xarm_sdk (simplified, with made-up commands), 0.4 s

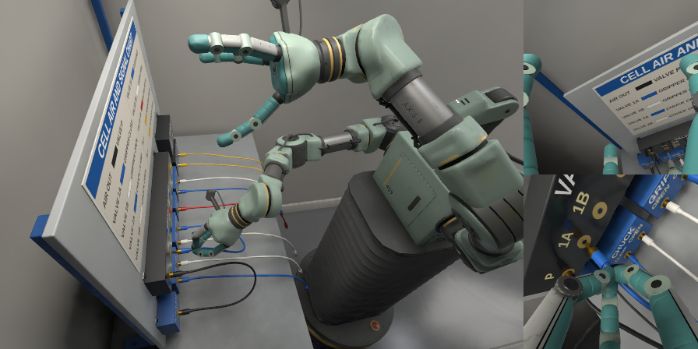R 721 41 1072, 70 0 -71, -71 0 -70, 0, tips 0 -1 146, 5 7 148, -8 3 148. L 655 42 1535, 98 0 -17, 0 -100 0, 142, tips 0 82 147, 71 -41 147, -71 -41 147. Base. Camera 675 392 1732, -20 -64 -74, -97 21 8
right.set_servo_cartesian([721.3, 41.2, 1071.8, -135.5, -0.1, -90.1])
right.set_gripper_position(0)
right.move_thumb(0.0, -1.2, 146.3)
right.move_index(5.3, 6.8, 147.8)
right.move_middle(-7.6, 2.8, 147.7)
left.set_servo_cartesian([655.2, 42.3, 1535.1, -179.1, -79.9, -0.8])
left.set_gripper_position(850)
left.move_thumb(0.0, 82.0, 146.6)
left.move_index(71.1, -41.0, 146.5)
left.move_middle(-71.1, -41.0, 146.5)
base.move(0.0, 0.0, 0.0)

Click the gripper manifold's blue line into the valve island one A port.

right.set_servo_cartesian([725.1, 41.3, 1071.5, -135.7, -0.2, -90.1])
right.set_gripper_position(381)
right.move_thumb(0.0, 35.2, 113.3)
right.move_index(-36.4, -21.1, 95.5)
right.move_middle(37.2, -21.4, 95.3)
left.set_servo_cartesian([655.1, 41.9, 1535.3, -178.7, -80.0, -1.3])
